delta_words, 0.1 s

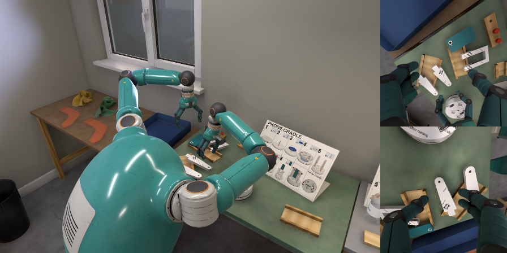R 72 754 984, -17 99 1, -78 -13 -62, 57, tips 0 -38 145, 12 36 146, -12 37 146. L -18 662 1125, 2 100 2, 95 -2 33, 97, tips 0 58 145, 12 -56 146, -12 -56 146. Base. Camera 855, -1 52 85, 100 2 0

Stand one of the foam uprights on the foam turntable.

R left 9 down 6 away 11 tipaway 1 ccw 6 open 1t500500500i500500500m500500500 L away 1 tipaway 0 open 1t500500500i500499500m500499500
